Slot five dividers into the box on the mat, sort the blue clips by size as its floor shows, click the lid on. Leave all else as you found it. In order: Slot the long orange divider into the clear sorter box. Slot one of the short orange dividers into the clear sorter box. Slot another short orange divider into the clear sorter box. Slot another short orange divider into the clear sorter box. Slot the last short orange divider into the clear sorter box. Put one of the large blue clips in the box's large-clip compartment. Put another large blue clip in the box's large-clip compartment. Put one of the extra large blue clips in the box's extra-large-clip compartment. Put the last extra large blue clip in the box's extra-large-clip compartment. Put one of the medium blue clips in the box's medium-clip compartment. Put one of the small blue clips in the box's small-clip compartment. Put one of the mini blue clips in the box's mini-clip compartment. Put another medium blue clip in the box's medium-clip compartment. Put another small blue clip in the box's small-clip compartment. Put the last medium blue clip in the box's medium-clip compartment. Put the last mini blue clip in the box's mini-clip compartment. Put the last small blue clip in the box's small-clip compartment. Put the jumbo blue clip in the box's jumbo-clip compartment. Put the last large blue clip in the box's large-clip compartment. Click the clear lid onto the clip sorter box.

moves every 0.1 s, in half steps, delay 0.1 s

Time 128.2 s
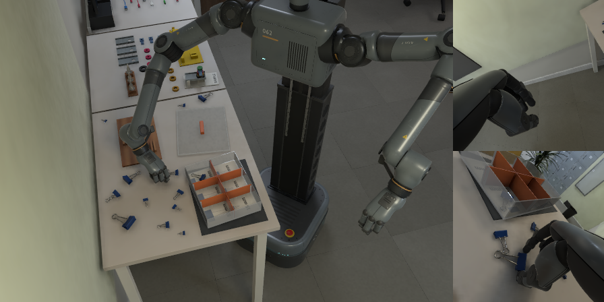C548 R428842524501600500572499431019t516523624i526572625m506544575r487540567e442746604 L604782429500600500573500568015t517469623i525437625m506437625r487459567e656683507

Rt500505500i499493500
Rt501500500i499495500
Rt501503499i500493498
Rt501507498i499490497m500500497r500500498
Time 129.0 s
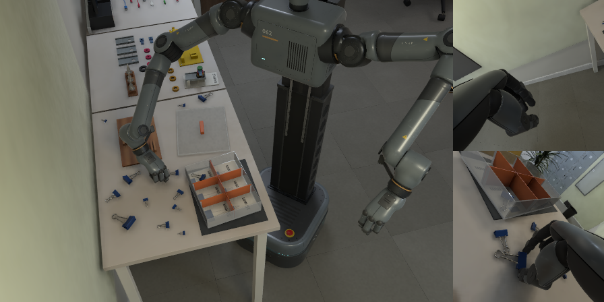C548 R428842525500600500572500431013t516527623i526569625m506544572r487540564e441745605 L604782428500600500573500568015t517469623i525437625m506437625r487459567e656683507

R500446500m500500497
R507434499500498500500m500500497r500500497e483458523
R520430496498496499500e483454523
R549442494497492497500m500500497r500501497
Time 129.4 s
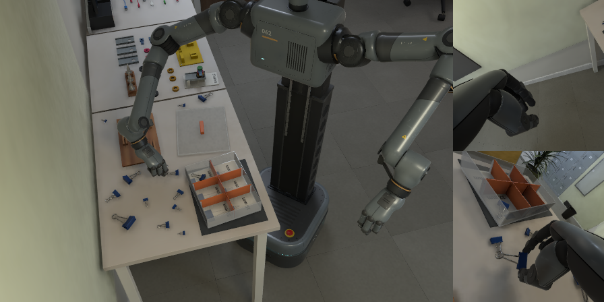C548 R429830525500600500573500431013t516527623i525569625m506544568r487540560e438736610 L603782429500600500574500568015t517469623i525437625m506437625r487459567e656683507

R579462494497486497500
R603480492497482497500m500500497r500501498
R614490490495480496500t502506499i500493499m500501498r500501499
R612496489495480496500t502503499i500495499m500501499
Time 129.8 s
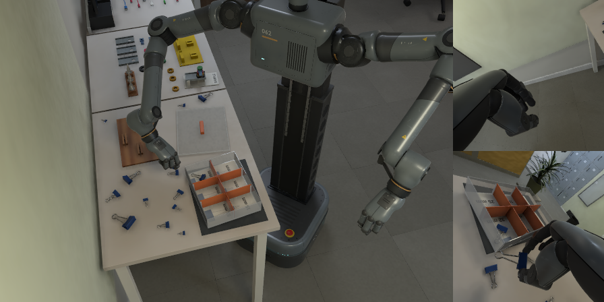C548 R444823524501600498578498438013t516527623i525569625m506544565r487541558e437734613 L603782429500600500574500568015t517469623i525437625m506437625r487459567e656683507

R601500491497482497500m500500501r500501501e501510492
R578502493497486497500m500500502r500500502e500508489
R550500496497492497500m500500503
R523500497499496497500
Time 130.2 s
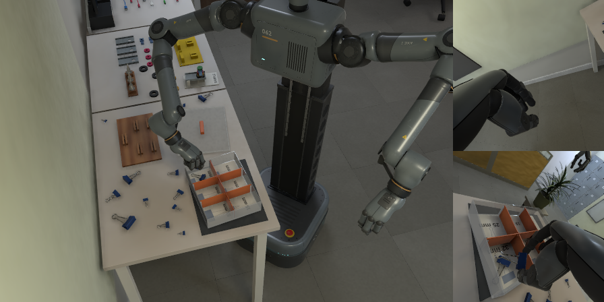C548 R467823522504600496586494450015t517525623i525569625m506544565r487542559e438736612 L604782428500600500573500568015t517469623i525437625m506437625r487459567e656683507

R509500500
R500500500t500505499i500496499r500500501
hold
hold
